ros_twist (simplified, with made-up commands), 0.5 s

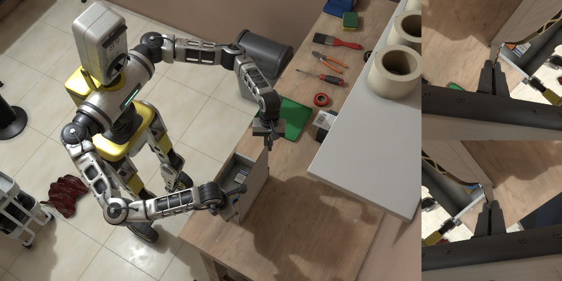R 574 -134 180, 13 24 -96, 89 -45 1, 2. L 575 139 180, 12 -24 -96, -90 -44 0, 2. Base. Camera 901 -566 1560, -33 39 -86, 85 52 -9

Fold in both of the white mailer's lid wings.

right_twist: {linear: {x: -0.052, y: 0.053, z: -0.009}, angular: {x: 0.08, y: -0.12, z: -1.73}}
right_gripper: {position: 0.000}
left_twist: {linear: {x: -0.055, y: -0.054, z: -0.009}, angular: {x: -0.07, y: -0.12, z: 1.74}}
left_gripper: {position: 0.000}
cmd_vel: {linear: {x: 0.000, y: 0.000}, angular: {z: 0.000}}
